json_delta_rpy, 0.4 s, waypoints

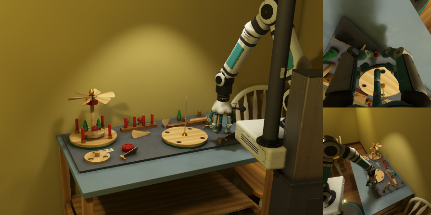R 449 157 90, 0 0 -100, 0 100 0, 45, tips 0 -31 146, 29 -9 146, 18 25 146, -18 25 146, -29 -9 146. Base. Camera -1119 811 772, 92 -21 -33, -22 -98 2

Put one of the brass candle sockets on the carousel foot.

{"arm": {"position": {"x": 0.2, "y": -0.7, "z": -13.4}, "rotation": {"roll": 0.1, "pitch": -0.1, "yaw": 0.0}, "index": {"index_x": 0.4, "index_y": 0.0, "index_z": 0.1}, "middle": {"middle_x": 0.1, "middle_y": 0.3, "middle_z": 0.1}, "ring": {"ring_x": -0.1, "ring_y": 0.3, "ring_z": 0.1}, "little": {"little_x": -0.4, "little_y": 0.0, "little_z": 0.1}}, "base": {"forward": -0.2, "left": -0.2, "turn_left": 0.0}}
